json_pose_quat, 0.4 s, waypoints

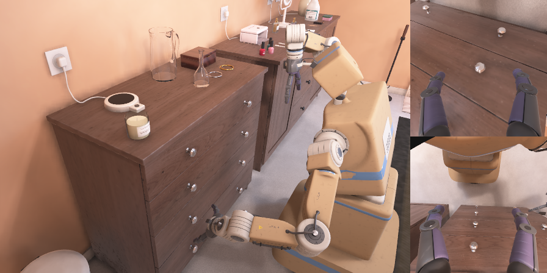R 320 54 515, -14 0 -99, 0 100 0, 126, tips 0 -74 146, 0 74 147. L 443 520 109, 63 -38 -67, 0 87 -50, 126, tips 0 75 146, 0 -74 147. Camera 28 1172 1020, 45 -70 -55, -84 -54 1
{"right": {"position": [0.320, 0.054, 0.515], "rotation": [0.069, 0.002, -0.998, 0.002], "gripper": 0.126, "thumb": [0.000, -0.074, 0.146], "index": [0.000, 0.074, 0.147]}, "left": {"position": [0.443, 0.520, 0.109], "rotation": [0.324, -0.089, 0.910, -0.242], "gripper": 0.126, "thumb": [0.000, 0.075, 0.146], "index": [0.000, -0.074, 0.147]}}

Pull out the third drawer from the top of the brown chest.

{"right": {"position": [0.324, 0.054, 0.503], "rotation": [0.071, 0.001, -0.997, 0.002]}, "left": {"position": [0.443, 0.520, 0.101], "rotation": [0.328, -0.088, 0.908, -0.246]}}
